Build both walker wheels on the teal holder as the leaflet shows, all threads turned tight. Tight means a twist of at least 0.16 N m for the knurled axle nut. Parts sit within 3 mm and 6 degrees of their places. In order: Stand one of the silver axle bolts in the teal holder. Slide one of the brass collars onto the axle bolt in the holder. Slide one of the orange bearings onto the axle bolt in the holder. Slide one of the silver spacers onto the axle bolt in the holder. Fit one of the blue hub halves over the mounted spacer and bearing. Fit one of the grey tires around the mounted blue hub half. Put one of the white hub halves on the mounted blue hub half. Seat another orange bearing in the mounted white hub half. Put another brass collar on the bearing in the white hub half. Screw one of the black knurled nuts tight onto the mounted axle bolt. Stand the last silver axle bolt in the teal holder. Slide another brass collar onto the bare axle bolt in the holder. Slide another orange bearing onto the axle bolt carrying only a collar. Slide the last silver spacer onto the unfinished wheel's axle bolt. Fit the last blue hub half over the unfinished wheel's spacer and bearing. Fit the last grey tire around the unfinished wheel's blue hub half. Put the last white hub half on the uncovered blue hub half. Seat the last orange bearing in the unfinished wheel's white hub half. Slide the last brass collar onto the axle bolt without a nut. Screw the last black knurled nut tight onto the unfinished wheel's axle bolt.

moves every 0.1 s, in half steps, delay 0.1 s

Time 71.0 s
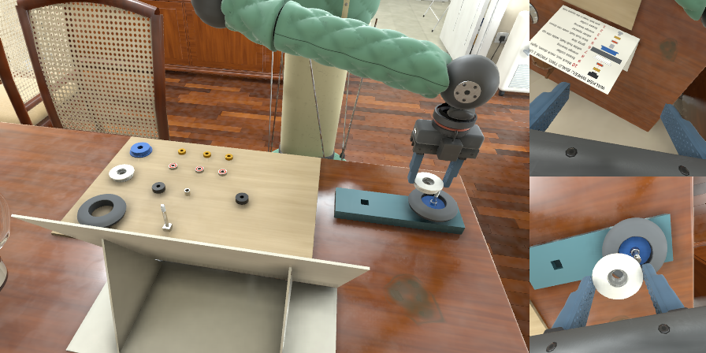C539 R590616392500600500599500483058e482542456 L560516368465590472594533489110e670513458

R530504502
R515512502
R502520501
R499534502
R499540502
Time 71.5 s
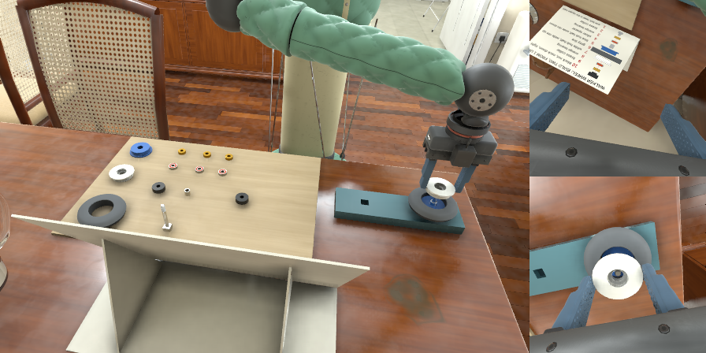C539 R595623392500600500599500483058e487545456 L560516368465590472594533489110e670513458

R499532504
R499516502
R499510502
R499508502
R499504502
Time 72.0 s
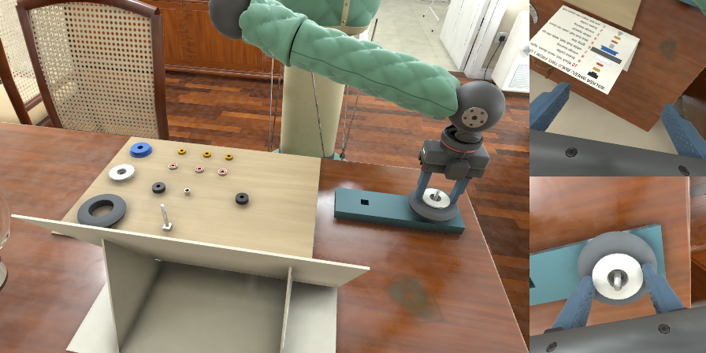C539 R595628392500600500599500483058e488549457 L560516368465590472594533489110e670513458

hold
hold
hold
R499496502500500500511
hold
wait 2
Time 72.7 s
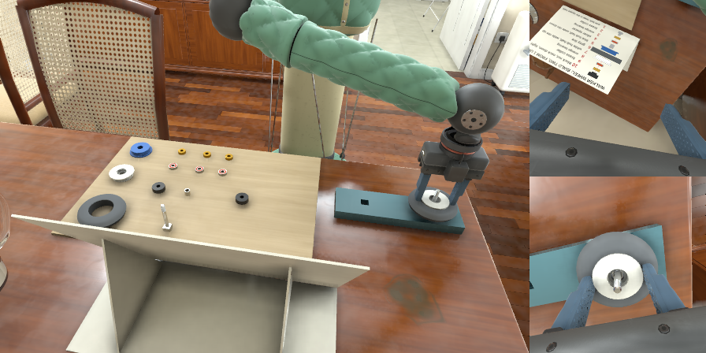C539 R595628392500600500599500483069e488549457 L560516368465590472594533489110e670513458

hold
hold
R499484502
R499458502
R477442509500500500467
R441446519
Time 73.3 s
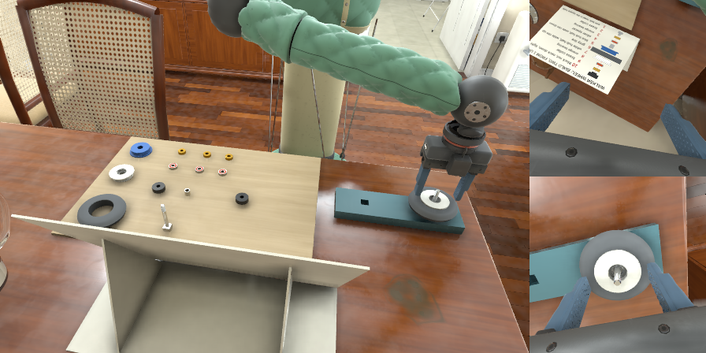C539 R593621393500600500599500483069e485545456 L560517368465590472594533489110e670513458

R412462527
R398478529
R394490531500500500500
R393498533
R395502532
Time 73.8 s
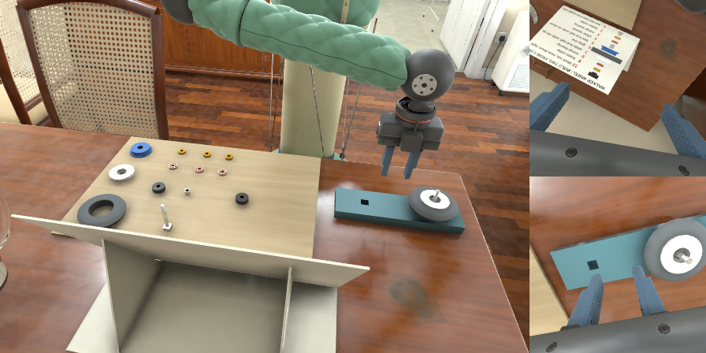C539 R564616401500600499599500483036e457541461 L560516368465590472594533489110e670513458

R397504532
R393506533
R391506534
R390508532
R392510531
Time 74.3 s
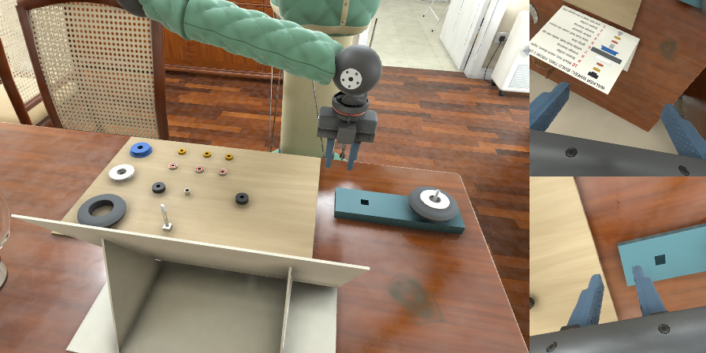C539 R535619410500600500599500483036e430541472 L560516368465590472594533489110e670513458

R395512532
R397512532
R395516532
R399516531
R401518531e438502553
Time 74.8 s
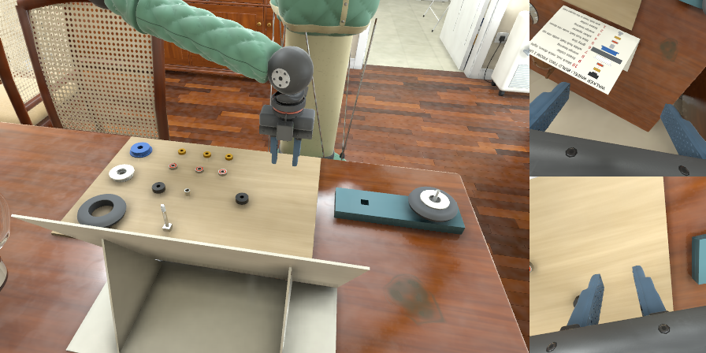C539 R507624418500600500599500483036e408542488 L560516368465590472594533489110e670513458

R397520532
R401524531
R401530531
R412530527
R433528521
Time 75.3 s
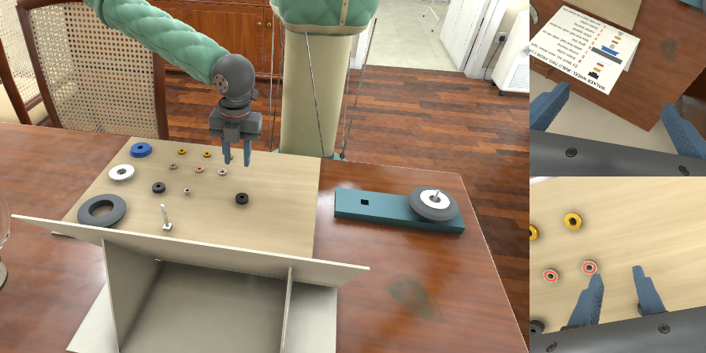C539 R483631425500600500599500483036e391542506 L560516368465590472594533489110e670513458

R458522514
R485508506
hold
hold
hold
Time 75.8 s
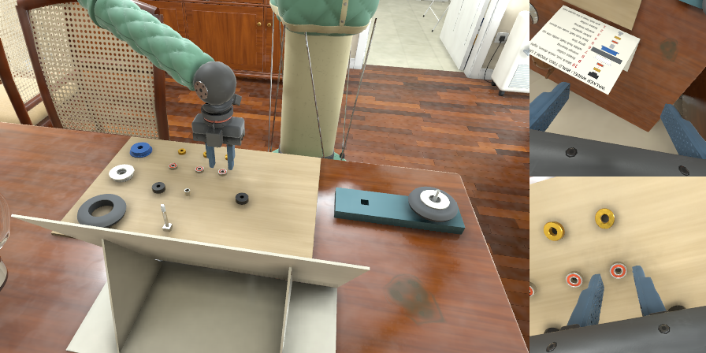C539 R477634426500600500599500483036e388543509 L560517368465590472594533489110e670513458

hold
hold
R502496501
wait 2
R502496501
hold
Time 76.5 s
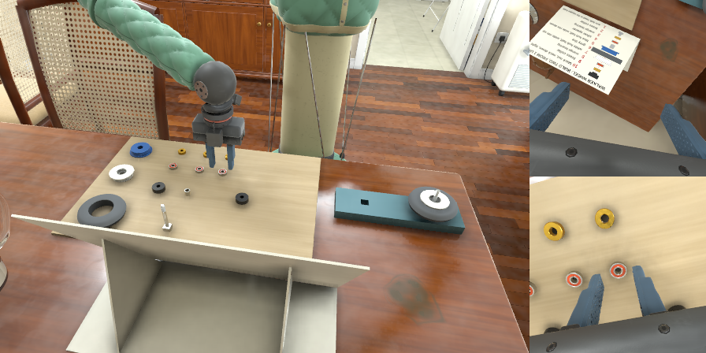C539 R478634426500600500599500483036e388543509 L560516368465590472594533489110e670513458

R502498501
R502510501
R502524501
R502522501
R502512501
hold
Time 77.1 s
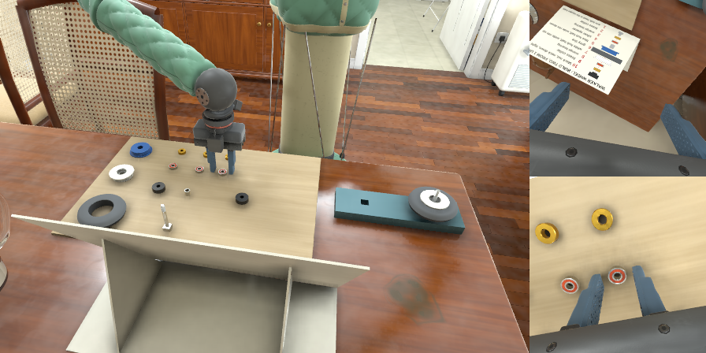C539 R478638426500600500599500483036e389545509 L560516368465590472594533489110e670513458

hold
R501496504500500500479
Re511500487
hold
hold
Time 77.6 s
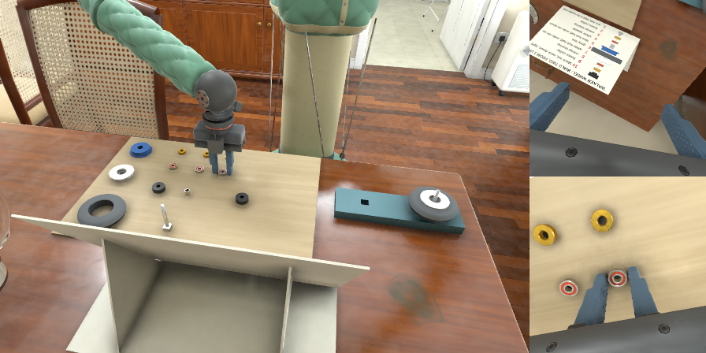C539 R478639426500600500599500483021e389544508 L560516368465590472594533489110e670513458

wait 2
R504494501500500500493
R514476498500500500504
R529458494
R556450486
R581452479
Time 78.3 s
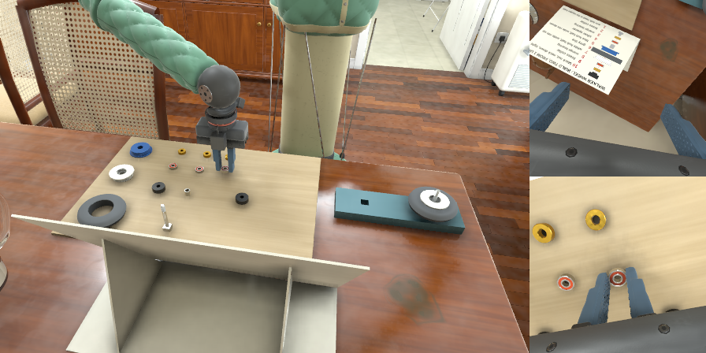C539 R484632424500600500599500483021e392543505 L560516368466590472594533489110e670513458

R597456474
R599462474
R597468474e573496429
R599470474
R599472474
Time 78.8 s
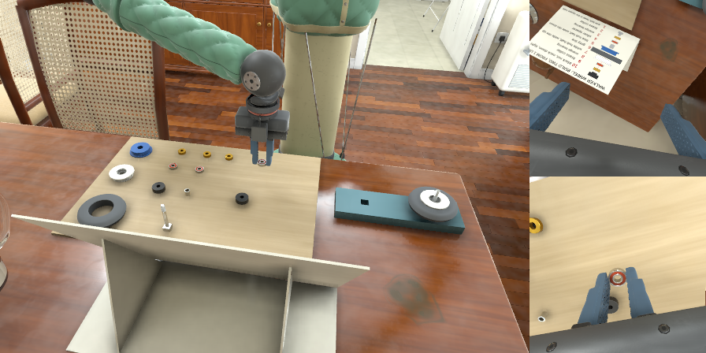C539 R507624418500600501599500483021e408541487 L560517368465590473594533489110e670513458

R603476474
R600476473
R599478474
R600478473
R602480472
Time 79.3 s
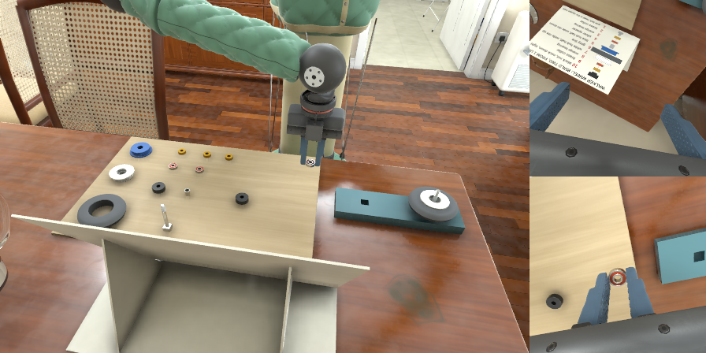C539 R535618410500600501599500483021e430541472 L560517368465590472594533489110e670513458

R599480474
R600482473
R600482473
R601484475
R600486473
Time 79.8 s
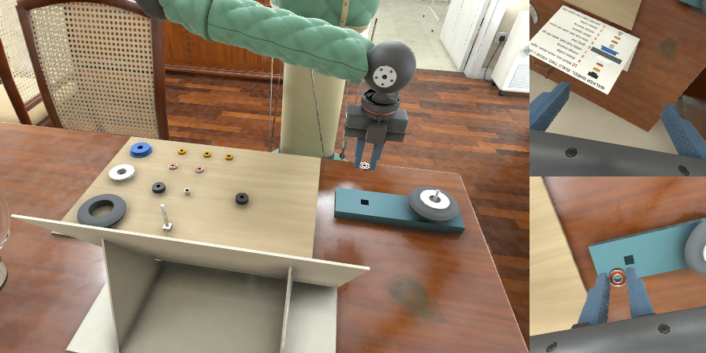C539 R562614402500600501599500483021e455541462 L560516368465590472594533489110e670513458

R600488473
R599488474
R593490475
R579496479
R558500485
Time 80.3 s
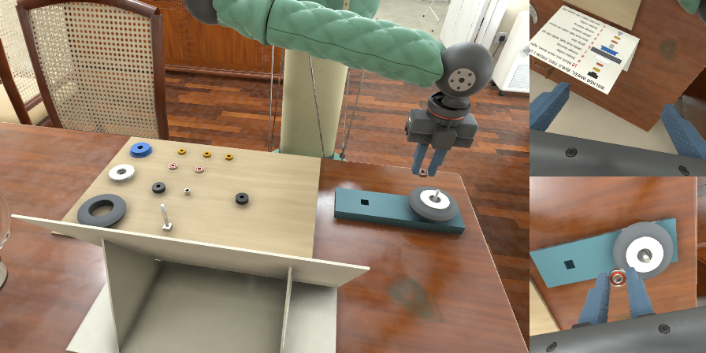C539 R589612394500600501599500483021e482541456 L561517368465590472594533489110e670513458

R529498494
R506496500
hold
hold
hold
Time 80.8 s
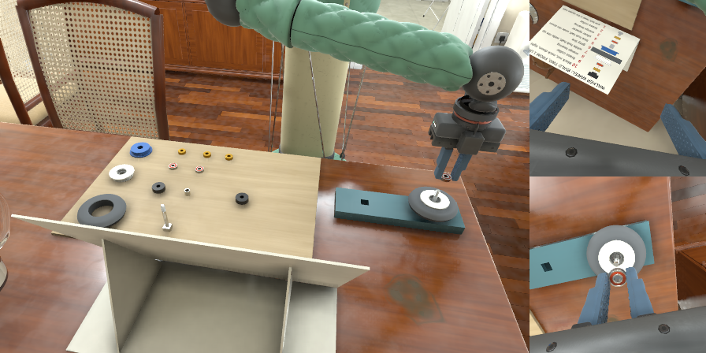C539 R595612392500600500599500483021e486541456 L560516368465590472594533489110e670513458

hold
hold
R497498503
hold
R496496501
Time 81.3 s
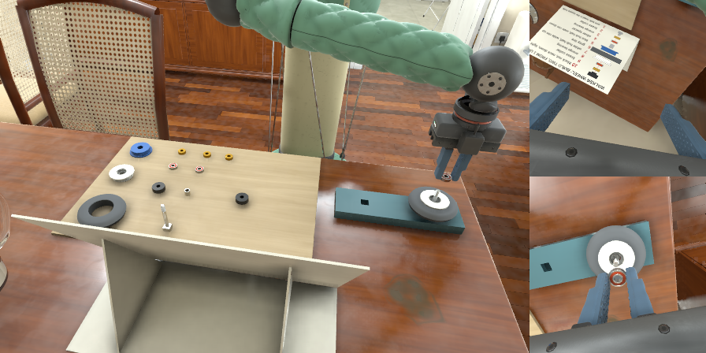C539 R595612392500600500599500483021e486541456 L561517368465590472594533489110e670513458

hold
R499496502
R499504504
R497518503
R497528503
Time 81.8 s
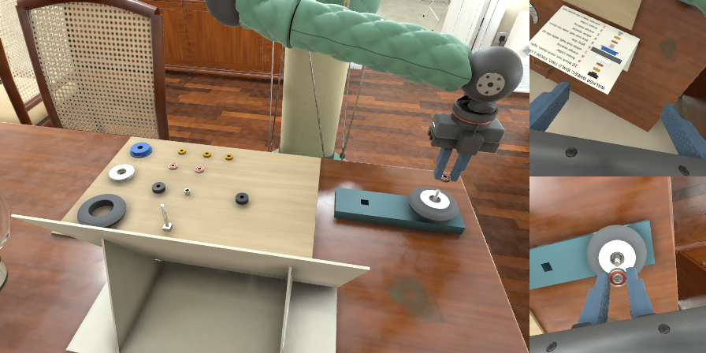C539 R595614392500600500599500483021e486542456 L560516368465590472594533489110e670513458

R499528502
R499524502
R497520503
R497512503
R499504502
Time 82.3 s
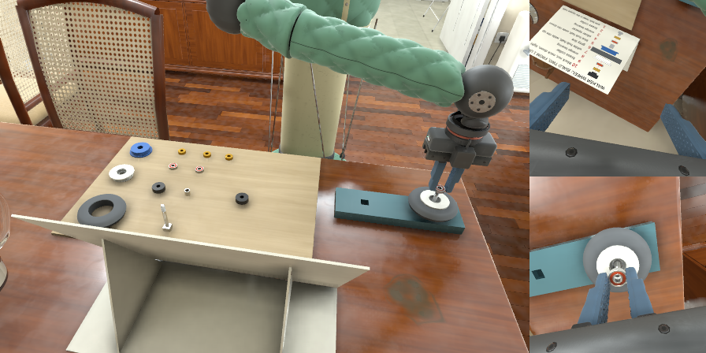C539 R595621392500600500599500483021e486546456 L560517368465590472594533489110e670513458

hold
hold
hold
R499512502
R499526502
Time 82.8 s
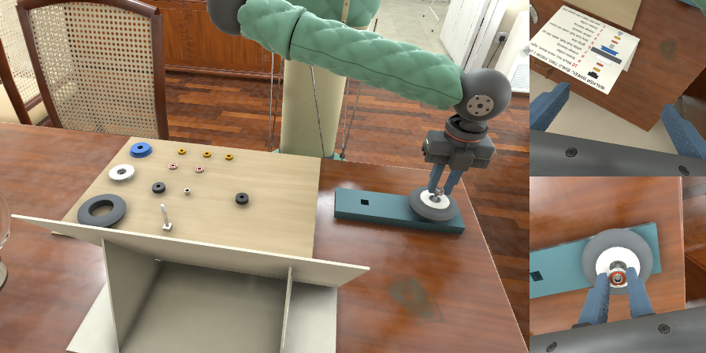C539 R595624393500600501599500483021e487547457 L560516368465590472594533489110e670513458

R499524502
R498512501498500501511
R499504502
hold
hold
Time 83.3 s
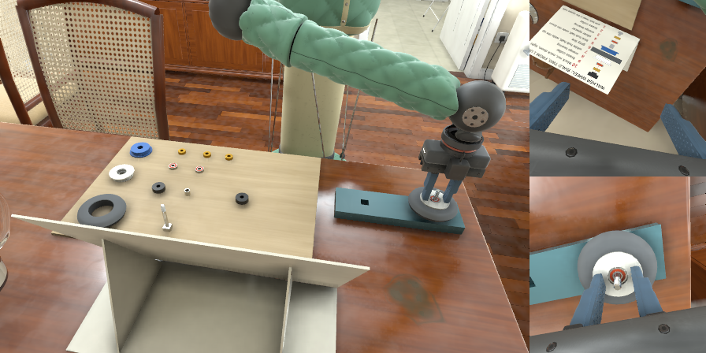C539 R595627392500600500599500483032e488549457 L560516368465590472594533489110e670513458

R499492502
R497470503
R490448507500500500503
R458448520
R421460535
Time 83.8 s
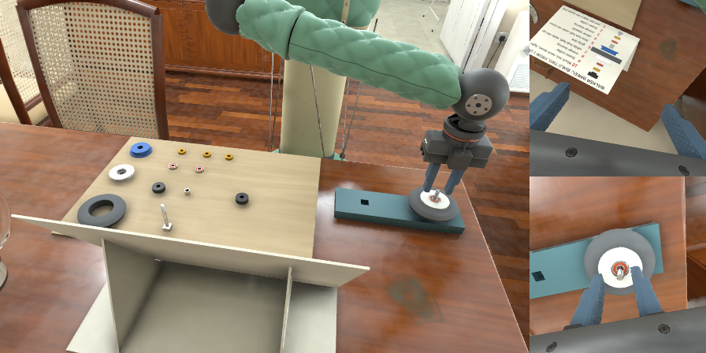C539 R589618395499600500599501483035e482544457 L561516368465590472594533489110e670513458

R400476543
R396488545
R396496545
R399500546
R397502546
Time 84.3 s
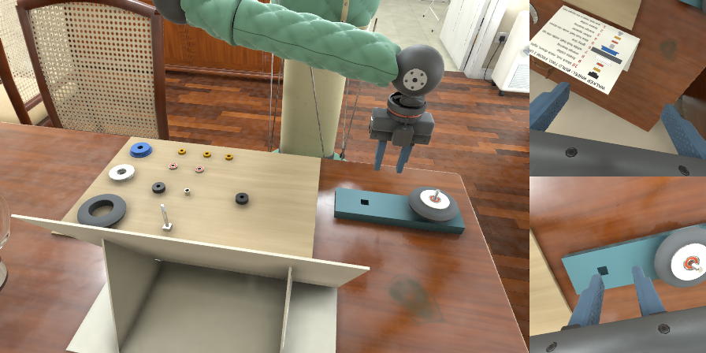C539 R562616407500600499599500483035e452542463 L560517368465590472594533489110e670513458

R397506546
R395508547
R395508549
R395508547e414502548
R397512546e415500552
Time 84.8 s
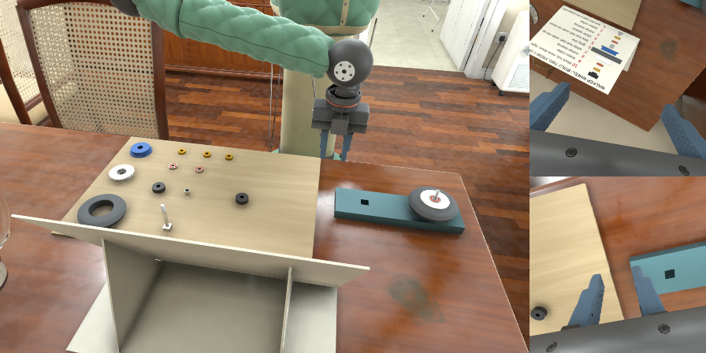C539 R536619418500600499599500483035e425541475 L560516368465590472594533489110e670513458

R399512546
R401512545
R403516545
R399518546
R403520545
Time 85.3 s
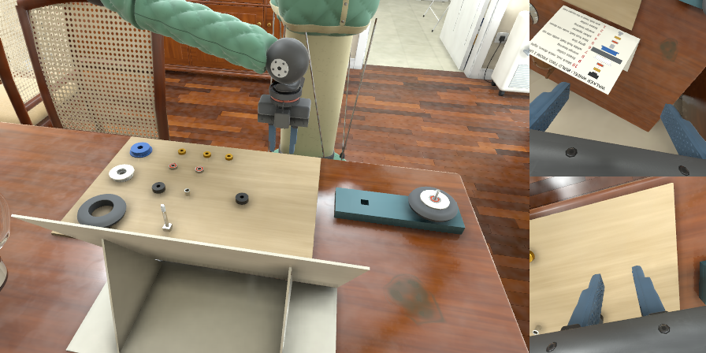C539 R509623430500600499599500483035e402541493 L560516368465590472594533489110e670513458

R403522545e438504566
R403526545e442502567
R410528541e451504562
R426530534
R449526525
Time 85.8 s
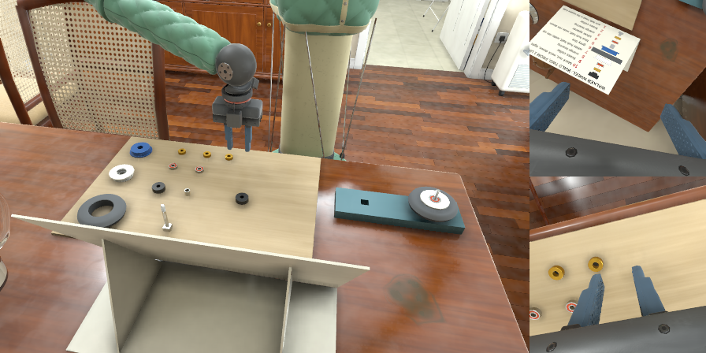C539 R483632441500600500599500483035e385541513 L560516368466590472594533489110e670513458

R475514514
R493504504
hold
R502496501
hold
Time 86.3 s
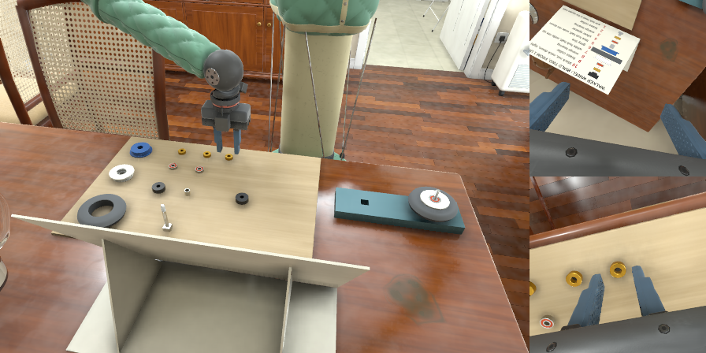C539 R480634442500600500599500483035e384542515 L560517368465590472594533489110e670513458

hold
hold
R504496501
hold
hold
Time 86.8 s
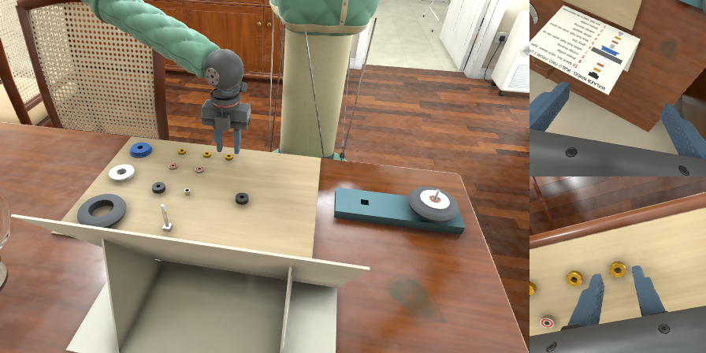C539 R481634442500600500599500483035e384542515 L560516368465590472594533489110e670513458

hold
R501504504
R501514504
R501520502
R502518501
R502512501
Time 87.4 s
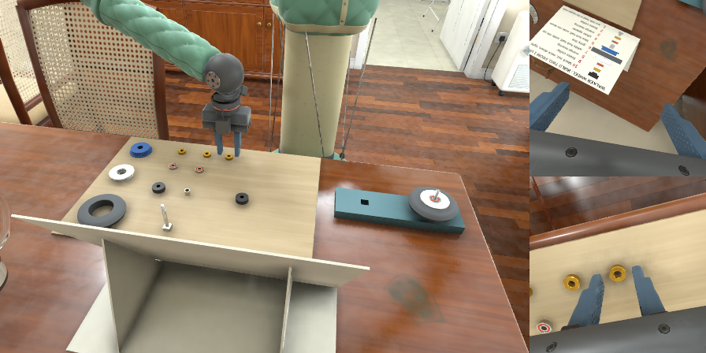C539 R480637442500600500599500483035e384544515 L560516368465590472594533489110e670513458

R501508502
hold
hold
R502496501500500500479
hold
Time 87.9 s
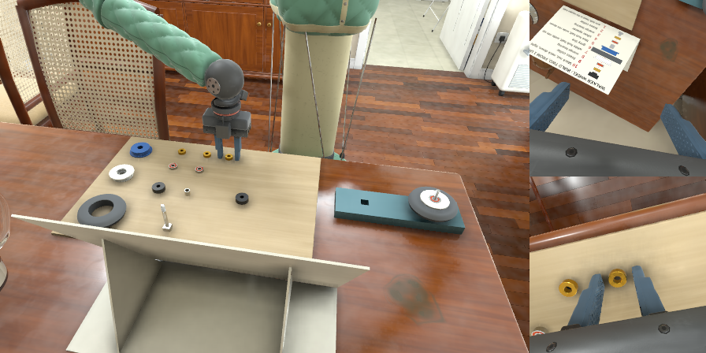C539 R480639442500600500599500483035e384545515 L560516368465590472594533489110e670513458

hold
hold
R502494501
R513476496500500500493
R530458489500500500504
